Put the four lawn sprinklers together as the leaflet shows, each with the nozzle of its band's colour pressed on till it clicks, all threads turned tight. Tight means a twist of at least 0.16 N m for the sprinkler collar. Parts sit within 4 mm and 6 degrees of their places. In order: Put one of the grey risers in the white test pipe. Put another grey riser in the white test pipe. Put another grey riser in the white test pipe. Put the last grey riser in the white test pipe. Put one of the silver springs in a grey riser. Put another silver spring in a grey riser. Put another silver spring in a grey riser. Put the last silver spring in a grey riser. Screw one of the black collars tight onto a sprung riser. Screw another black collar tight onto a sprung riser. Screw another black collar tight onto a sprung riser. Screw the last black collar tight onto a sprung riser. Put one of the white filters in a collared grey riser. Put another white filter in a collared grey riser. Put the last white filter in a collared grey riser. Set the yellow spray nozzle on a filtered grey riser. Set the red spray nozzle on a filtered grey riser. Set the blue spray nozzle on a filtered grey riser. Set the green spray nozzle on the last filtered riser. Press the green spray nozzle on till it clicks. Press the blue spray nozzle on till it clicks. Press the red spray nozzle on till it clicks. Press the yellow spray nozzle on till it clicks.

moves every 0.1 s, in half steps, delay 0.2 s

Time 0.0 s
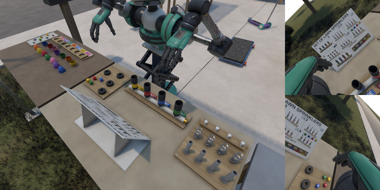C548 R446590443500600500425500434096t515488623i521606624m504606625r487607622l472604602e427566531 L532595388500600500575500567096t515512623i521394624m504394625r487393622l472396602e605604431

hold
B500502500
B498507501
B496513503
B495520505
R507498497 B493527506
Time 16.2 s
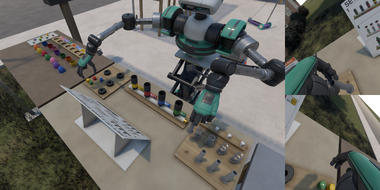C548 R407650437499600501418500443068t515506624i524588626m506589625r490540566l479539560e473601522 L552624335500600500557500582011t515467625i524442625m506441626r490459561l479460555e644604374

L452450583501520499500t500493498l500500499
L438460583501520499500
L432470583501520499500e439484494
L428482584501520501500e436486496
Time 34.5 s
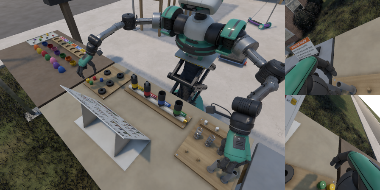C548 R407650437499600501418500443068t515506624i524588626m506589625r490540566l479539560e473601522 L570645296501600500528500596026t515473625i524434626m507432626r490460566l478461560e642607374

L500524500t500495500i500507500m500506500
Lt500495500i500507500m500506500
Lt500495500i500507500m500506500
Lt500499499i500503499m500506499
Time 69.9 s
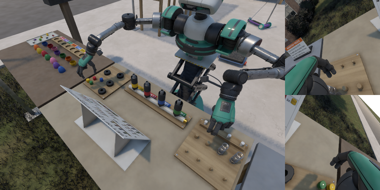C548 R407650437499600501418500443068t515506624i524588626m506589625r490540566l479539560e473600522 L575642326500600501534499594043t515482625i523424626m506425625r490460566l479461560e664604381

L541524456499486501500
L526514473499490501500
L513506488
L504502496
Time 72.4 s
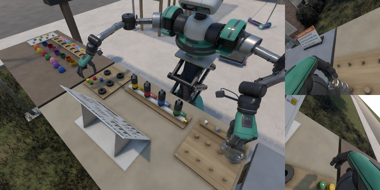C548 R407650437499600501418500443068t515506624i524588626m506589625r490540566l479539560e473601522 L584640317500600501525499597021t515472625i524437626m507436625r491460561l479461555e665603382

L435450574500522500500
L435450574500524500500
L434452575500524500500
L434454575500524500500
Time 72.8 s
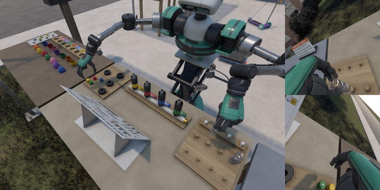C548 R407649437499600501418500443068t515506624i524588626m506589625r490540566l479539560e473601522 L571629331500600500539500592021t515472625i524437626m507436625r490459560l478460554e660601379

L435452574503522500500e451484483
L435454574503522500500e450480484
L434456575500524500500
L432462577500524500500
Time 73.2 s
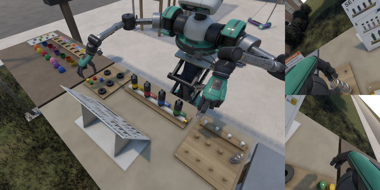C548 R407650437499600501418500443068t515506624i524588626m506589625r490540566l479539560e473601522 L558620346501600501553499585021t515472625i524437626m507436625r490459560l478460554e650599375

L431474578500524500500
L429488580501522501500t502494499r500499499
L428500581501522501500e439494494
L428506581501522501500e435492498
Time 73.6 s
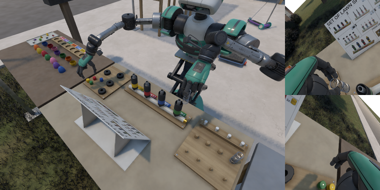C548 R407650437499600501418500443068t515506624i524588626m506589625r490540566l479539560e473601522 L543613362501600500567499574021t515472625i524437626m507436625r490459560l478460554e637597373

L432510577500522500500
L440510570500520500500
L454512554500516500500
L469510534501510501500
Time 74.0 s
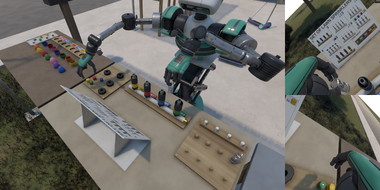C548 R407649437499600501418500443068t515506624i524588626m506589625r490540566l479539560e473600522 L529614378501600501578499563021t516472625i524437626m507436625r490459560l478460554e624596372

L487506515
hold
Lt500494498
hold
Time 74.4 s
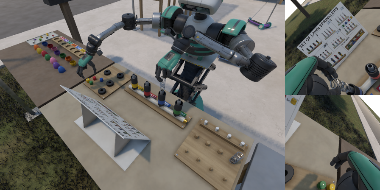C548 R407650437499600501418500443068t515506624i524588626m506589625r490540566l479539560e473601522 L523616384501600501581499558021t516472625i524437626m507436625r490459560l478460554e620597373

hold
L500504500500502500500
L501512501
L501522501
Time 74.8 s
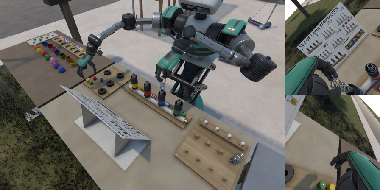C548 R407650437499600501418500443068t515506624i524588626m506589625r490540566l479539560e473600522 L523616384500600501581499558021t515472624i524437626m507436625r490459560l478460554e620597373

L501532501
L500546500
L500562500e514522498
L500572500e517524498
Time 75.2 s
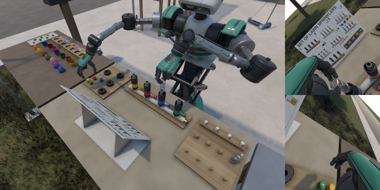C548 R407650437499600501418500443068t515506624i524588626m506589625r490540566l479539560e473600522 L523621385500600501582499557021t515472624i524437626m507436625r490459560l478460554e621600372

L501574501
L501562501
L501546501
L500524500
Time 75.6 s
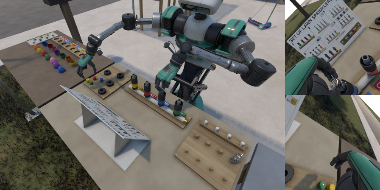C548 R407650437499600501418500443068t515506624i524588626m506589625r490540566l479539560e473601522 L523636385501600501582499557020t515472624i524437626m507436625r490459560l478460554e624605372

hold
hold
hold
L501496499t500497500i500502500m500501500
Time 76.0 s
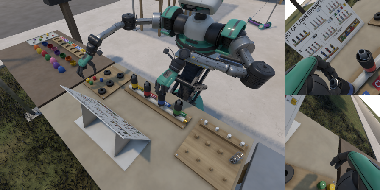C548 R407650437499600501418500443068t515506624i524588626m506589625r490540566l479539560e473601522 L523641385500600501582499557020t515472624i524437626m507436625r490459560l478460554e624607372

Lt499500500i500501500m500501500
L500496500t500501500i500499500m500499500
L500496500t500501500i500498500m500498500
L500482500t500502500i500497500m500497500
L501466501t500503500i500497500m500497500
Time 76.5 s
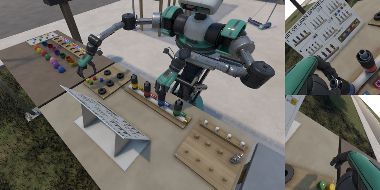C548 R407650437499600501418500443068t515506624i524588626m506589625r490540566l479539560e473601522 L523640385500600501582499557023t515474625i524436626m507435626r490459560l478460554e624606372

L501452501t500508500i500490500m500492500r500500502l500500502
L504448496500498500500i500490500m500491500r500502503l500500503
L524456475500492500500r500502503
L544470451500486500500r500501503e547484497
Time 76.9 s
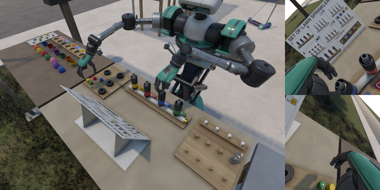C548 R407650437499600501418500443068t515506624i524588626m506589625r490540566l479539560e473601522 L523632384500600501581499558038t515480625i524427626m507427626r490459561l478460555e623603372

L565490432500480500500l500500502
L572500422500478500500r500500502
L575506419500478500500r500500502
L574506418500476500500
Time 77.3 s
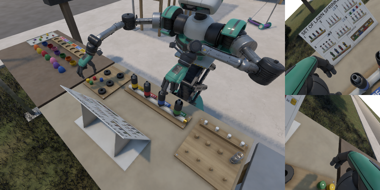C548 R407650437499600501418500443068t515506624i524588626m506589625r490540566l479539560e473600522 L535628372500600501574499568043t515482625i524424626m507424626r490460564l478460558e635602372

L575508419500476500500r500499501l501501501
L575508419499476499500
L574516421499476499500
L572522419499476499500e552496517
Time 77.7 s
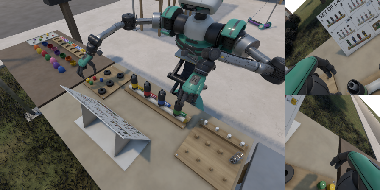C548 R407650437499600501418500443068t515506624i524588626m506589625r490540566l479539560e473600522 L551630355500600501561499579043t515482625i524424626m507424626r490460566l478460559e649603375

L571526420500476500500e550496519
L572524422500476500500
L572524422500478500500
L574524421499478499500
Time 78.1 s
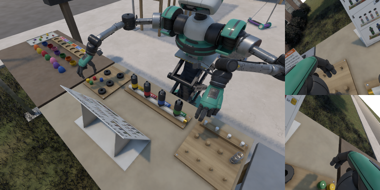C548 R407650437499600501418500443068t515506624i524588626m506589625r490540566l479539560e473601522 L566635339500600501547499588043t515482625i524424626m507424626r490460566l479461559e660603379

L574526421499476499500
L572528422499476499500
L571530423500476500500
L569532425500476500500
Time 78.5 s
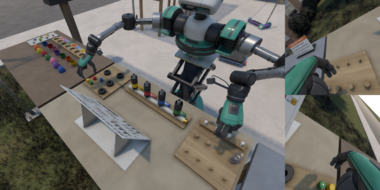C548 R407650437499600501418500443068t515506624i524588626m506589625r490540566l479539560e473601522 L581641322500600501532499595043t515482625i524424626m507424626r490460566l479461559e666603382

L565530429499478501500
L557528438497482500500
L543520455499486499500
L526514473499490499500
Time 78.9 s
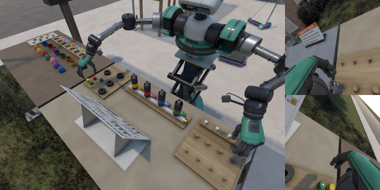C548 R407650437499600501418500443068t515506624i524588626m506589625r490540566l479539560e473601522 L594647308500600501517499599043t515482625i524424626m507424626r490460566l479461559e668604384

L510506488
hold
hold
hold
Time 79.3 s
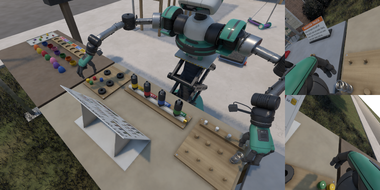C548 R407650437499600501418500443068t515506624i524588626m506589625r490540566l479539560e473601522 L598649304500600500512500599043t515482625i524424626m507424626r490460566l479461559e667604383

hold
L500512500t500497500i500505500m500504500
L500526500501500501500t500494500i500508500m500506500
L500534500i500508500
L500532500t500495500i500508500m500506500
L500520500t500495500i500508500m500506500
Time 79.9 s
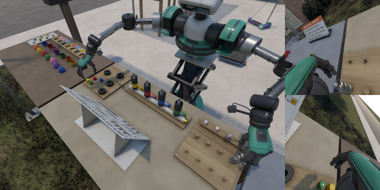C548 R407650437499600501418500443068t515506624i524588626m506589625r490540566l479539560e473601522 L598653304500600501512499599034t515479625i524430626m507428626r490460566l479461559e667605383

Lt500495500i500508500m500506500
Lt500495500i499508499m500506500
Lt500499500i499503499m500506500
Lt500498499i499504499m500501499
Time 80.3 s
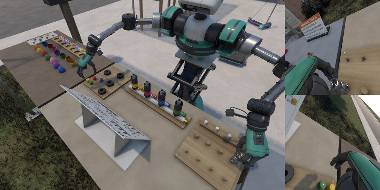C548 R407650437499600501418500443068t515506624i524588626m506589625r490540566l479539560e473601522 L598656304500600501512499599022t515474625i524438627m507435626r490460566l479461559e667606383

Lt501492498i499505498m499502498r500500499l500500499
R503500497 L500496500i500505499r500500497l500500498
R519512482 L500478500l500500497
R541526465 L500456500t501493499r500500497
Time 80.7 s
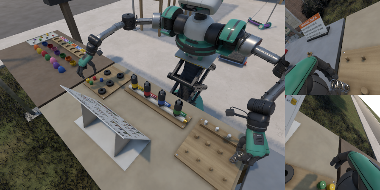C548 R407650437499600501418500443068t515506624i524588626m506589625r490540566l479539560e473601522 L598656304500600501512499599020t515474625i524440626m506437625r490460566l479461559e667606383

R557540450 L501440501r500499498l501499498
R564546443 L498434504e497482497
R563548444499498499500 L482434522500506500500
R554542452 L462440544500514500500r500499498l500500499
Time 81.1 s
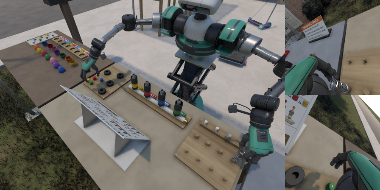C548 R415656429499600501418500443068t515506624i524588626m506589625r490540566l479539560e473603518 L598647304500600501512499599019t515473625i525441626m506437625r490459562l479460556e667604383

R538530465 L447450563500518500500
R525520477 L438454571500520500500
R512508489 L436458576501522499500
L435460577501522499500
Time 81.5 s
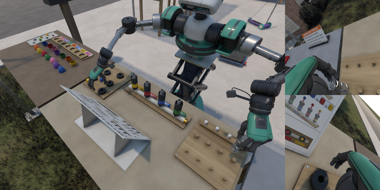C548 R425663420500600501418500442068t515506624i524588626m506589625r490540566l479539560e473605514 L590635314500600500522500598019t515473625i525441626m506437625r490458560l479460555e667602383

L435462577500522500500
L434464578501522501500
L435464577501520501500
L432464577500520500500e465488483
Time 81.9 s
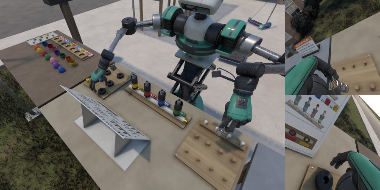C548 R426664420500600501418500442068t515506624i524588626m506589625r490540566l479539560e473605514 L576627329500600500537500593019t515473625i525441626m506437625r490458560l479460555e662601380

Re499492499 L432464577500522500500
L434464578501522499500
L434466578503522500500
L435470577501522501500
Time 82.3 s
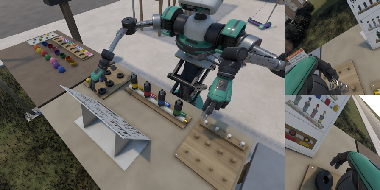C548 R426664420500600501418500442068t515506624i524588626m506589625r490540566l479539560e473604514 L562620345500600500550500586019t515473625i525441626m506437625r490458560l479460555e654599377

L438482574500520500500
L442494567500518500500
L454504551500514500500
L471508533501510501500
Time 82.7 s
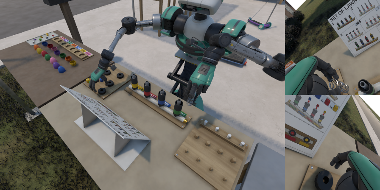C548 R426664420500600501418500442068t515506624i524588626m506589625r490540566l479539560e473604514 L548615361501600501562499578019t515473625i525441626m506437625r490458560l479460555e642598373

L488506517
hold
hold
hold
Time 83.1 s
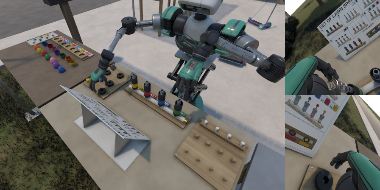C548 R426664420500600501418500442068t515506624i524588626m506589625r490540566l479539560e473604514 L543616367500600501567499574019t515473625i525441626m506437625r490458560l479460555e639598373

R499512501t500503500i500498500m500497500 L499506499501500499500
R499526501t500505500i500496500m500495500 L496512498503500497500
R500534500t500505500m500495500 L496522498
R501530499t500505500i500496500m500495500 L497532500t500493498i498505498e507502502
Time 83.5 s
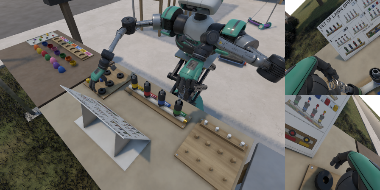C548 R426666420500600501418500442065t515507624i524588626m506587625r490540566l479539560e473605514 L543617366501600502567498574019t515473625i525441626m506437625r490458560l479460555e639599373

R503518500t500504500i500496500m500495500 L500548500
Rt500504500i500496500m500495500 L501558501
Rt500504500i500495500m500495500 L501572501
Rt500504500i500495500m500495500 L501574501
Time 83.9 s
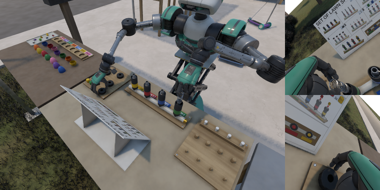C548 R426671420500600501418500442054t515513624i524582626m506581625r490540566l479539560e473606513 L542625366501600503567497574019t514473624i524441626m506437625r490458560l479460555e641601373

Rt500499500i500495500m500499500 L501564501
Ri500495500 L503544500
Rt500504499i500499499m500498499r500500499l500500499 L501522499
Rt500508499m500497499r500500497l500500497
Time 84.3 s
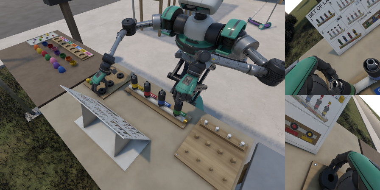C548 R426671420500600501418500442049t515513624i524577626m506578626r490540566l479539560e473606513 L542639366501600503567497574019t514473624i524441626m506437625r490458560l479460555e643606374

L499500501
Rt500506500i499498500r500500497
Rt500505500r500500497l500500498
Rm500497500l500501498
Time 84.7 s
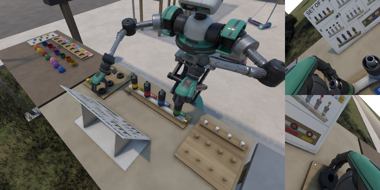C548 R426671420500600501418500442048t515515624i524578625m506578625r490540564l479539557e473606513 L542641366501600502567497574019t514473624i524441626m506437625r490458560l479460555e643606374

R500492500i500497500r500501498 Lt500497500i500502500m500501500
R500476500 L500496500t501500500i500501500m500501500
R514456503500496500500 Lt500501500i500499500m500499500
R536438510500490500500 Lt500501500i500498500m500498500
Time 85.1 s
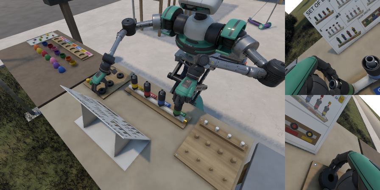C548 R426670420500600501418500442048t515515624i524578625m506577626r490541561l478540555e473606513 L542641366501600502567497574020t514474625i524441626m506437625r490458560l479460555e643606374

R560428515500484500500 L501490501t500502500i500497500m500497500
R577428521501478499500 L501474501t500503500i500497500m500497500
R585430524501476499500 L501458501t500507500i500488500m500492500r500500502l500500502
R585430524501476499500 L501448501t501505500i500488500r500502503
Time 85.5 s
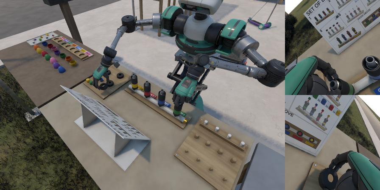C548 R435658422499600501423500436048t515515624i524578625m506577626r490541561l478540555e473601522 L542639366501600503567497574024t514476625i524439626m506434625r490458560l479460555e643605374

R586430516501476499500 L516452491500496500500t501502500i500491499r500502503
R586428504501474499500 L542466472500488500500r500501503l500500502
R584428485500474500500 L567486454500480500500
R582428465500474500500 L581502446500478500500r500500502e573492520
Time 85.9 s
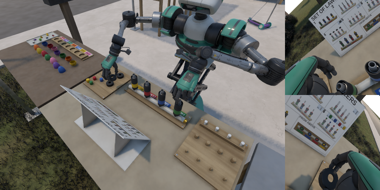C548 R452643426499600501435500424048t515515624i524578625m506577626r490541561l478540555e474597530 L544630365501600502565497576039t515481625i524427625m506427625r490460563l478460557e644603374

R581440449501474499500 L586512442500476500500l500500501e578492525
R583458442501476499500 L587514441500476500500r500500501
R587478438501476499500 L588516442499474499500l500501501
R590490435500476497500e502484435 L588518442499474499500l501501501
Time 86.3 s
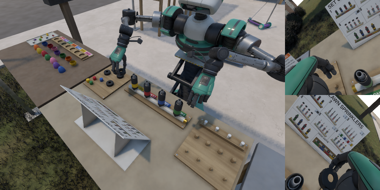C548 R469630419499600501450501413048t515515624i524578625m506577626r490541561l478540555e473593522 L561630354500600503552498585038t515480625i524427625m506427625r490460565l478460558e659601379

R591496434499476499500 L587520444499476499500
R591500434500476500500 L586520442500476500500
R591500434500476500500 L586520442500476500500
R591500434499476499500 L588520442499474499500
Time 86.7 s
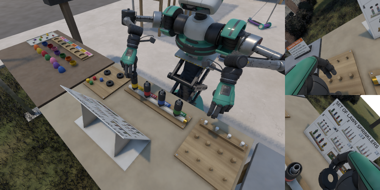C548 R488628406499600501466501406048t515515624i524578625m506577626r490541561l478540555e475590508 L579634343500600502537498593038t515480625i524427625m506427625r490460566l479461559e672601386

R593500435499476499500 L588522442499474499500
R591500437499476499500 L585524445497474500500
R590500435500476500500 L580528448497476500500
R590502435500476500500 L572528452499480499500
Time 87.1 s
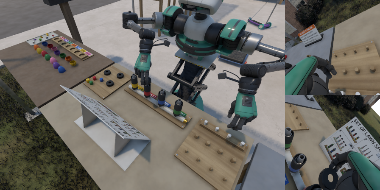C548 R507628392499600502483502402048t515515624i524578625m506577626r490541561l478540555e479590492 L597639331500600502519498598038t515480625i524427625m506427625r490460566l479461559e680599393

R591504437497476500500 L557522461500484500500
R590508435497476500500 L539514474500488500500
R586508439499478499500 L522508488
R580508445499478499500 L507502496499498499500
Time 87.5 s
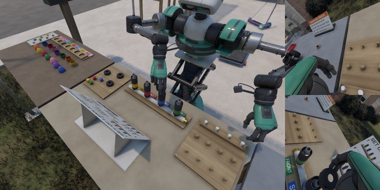C548 R525629379499600501500501400048t515515624i524578625m506577626r490541561l478540555e488590476 L611644322500600501505499600038t515480625i524427625m506427625r490460566l479461559e683598396

R564506454500482500500
R544504468499488501500 L499498501
R523502484
hold
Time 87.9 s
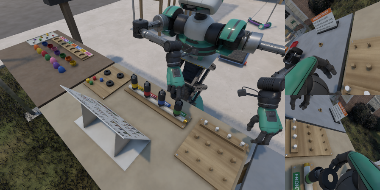C548 R541631368499600502514502401048t515515624i524578625m506577626r490541561l478540555e498592465 L613645321501600501504499600038t515480625i524427625m506427625r490460566l479461559e683598397

R500498500499500499500
hold
hold
R501506499501500501500
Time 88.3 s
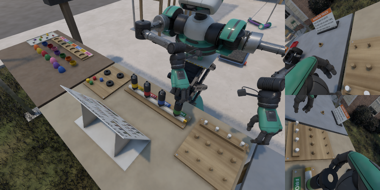C548 R543631367499600501516501401048t515515624i524578625m506577626r490541561l478540555e499592464 L613645321501600501504499600038t515480625i524427625m506427625r490460566l479461559e683598397

R503512494501498504500
R502520496
R501524499
R500526500
